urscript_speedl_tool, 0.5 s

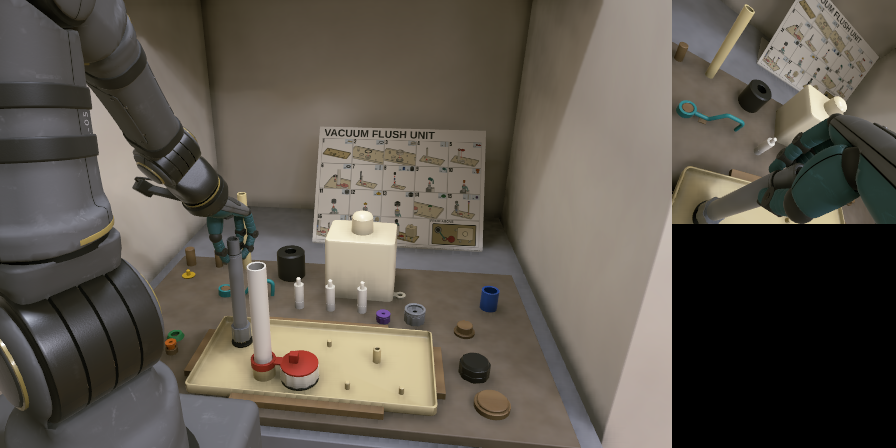R -163 350 687, -2 100 1, 57 1 82, 14, tips 13 25 104, 17 51 105, 3 53 105. Base. Camera 541, 0 40 92, 100 0 0

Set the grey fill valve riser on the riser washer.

speedl(in_tool([-0.006, 0.006, -0.001, -0.05, -0.02, 2.21]), a=5)
rq_move(254)
set_thumb([-0.002, 0.000, -0.001])
set_index([0.001, 0.001, 0.002])
set_middle([-0.001, 0.002, 0.001])
set_base([0.000, 0.000, 0.000])
